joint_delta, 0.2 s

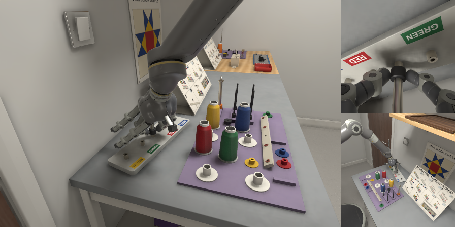R joints -8 59 -5 81 -52 31 -11, 794 -40 52, 36 -34 -87, 69 73 0, 23, tips 0 -25 176, 30 125 157, 0 22 179, -30 121 160. Torso joints 833. Base. Camera 511 503 404, 33 -83 -44, -94 -35 -4

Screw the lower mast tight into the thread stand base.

R501501503499495505506485t500503500i500500500m500494498r500504496
